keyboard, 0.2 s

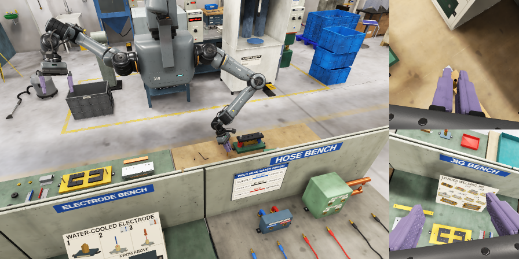R -620 470 892, 13 81 -58, -79 -26 -55, 94. L 199 1060 1108, 38 89 -23, -52 0 -86, 11. Base. Camera 2072, -2 62 78, 100 3 0

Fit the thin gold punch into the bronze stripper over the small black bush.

L> d26 r28 w25 x11
